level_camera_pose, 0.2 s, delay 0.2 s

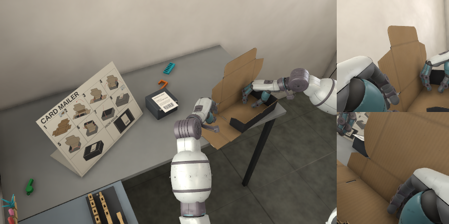R 406 1053 998, -30 95 -2, -84 -26 47, 23, tips 21 36 153, 30 80 154, 6 80 154. L 197 965 839, 47 81 35, -2 41 -91, 11, tips 22 -43 153, 30 -74 154, 6 -75 154. Base. Camera 1081, 0 75 66, 100 0 0
R602763499470595498416474547023t500500500i500500500m500500500 L549741460547581535498541409011t500500500i500500500m500500500 B500500500

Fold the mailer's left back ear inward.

R602766499470595497416475547046t498478502m499502501 L536753474558567546526538411014t499502501i500498501m500499500
